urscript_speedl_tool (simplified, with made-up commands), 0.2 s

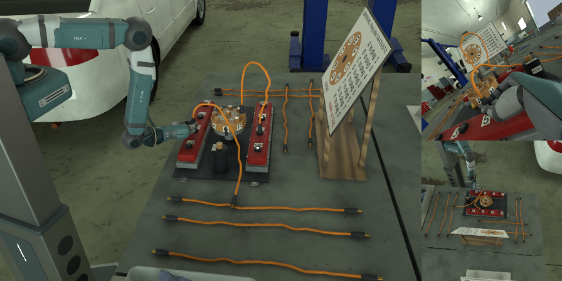R -120 710 1210, 48 23 84, 87 -5 -49, 3, tips 17 34 124, 16 58 125, 7 45 63. Base. Camera 1660, -4 55 84, 100 7 0

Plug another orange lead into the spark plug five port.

speedl(in_tool([0.005, 0.003, 0.005, 0.00, 0.00, 0.00]), a=5)
rq_move(255)
set_thumb([0.000, 0.000, 0.000])
set_index([0.000, 0.000, 0.000])
set_middle([0.000, 0.000, 0.000])
set_base([0.000, 0.000, 0.00])
